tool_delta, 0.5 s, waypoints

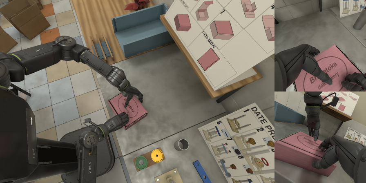R -107 760 188, 24 86 44, 83 -42 37, 46, tips 13 10 105, 17 68 105, 3 69 105, -11 69 102, -23 71 92. L -36 756 261, -8 84 -53, -85 -34 -41, 81, tips 12 10 103, 18 -89 104, 3 -89 105, -10 -90 102, -24 -88 86. Base. Camera 1641, -2 92 40, 100 2 0

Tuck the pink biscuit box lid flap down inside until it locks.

R458508440510515481530t500485500i500515500m500515500r500514500l500513496 L506516441509501506500t500499500i500500500m500500500r500500500l500500500 B500500500
